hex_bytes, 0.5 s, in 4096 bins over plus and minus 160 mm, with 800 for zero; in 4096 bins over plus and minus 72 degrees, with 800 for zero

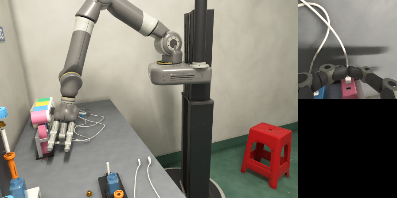R -393 423 814, -18 96 -21, 26 -16 -95, 0, tips 0 -11 158, 30 126 156, 0 9 161, -30 126 155. Base. Camera 462, -1 28 96, 100 4 0

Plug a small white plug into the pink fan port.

7648108357F37F67F2FFF800800800800800800800800800800800800800800800
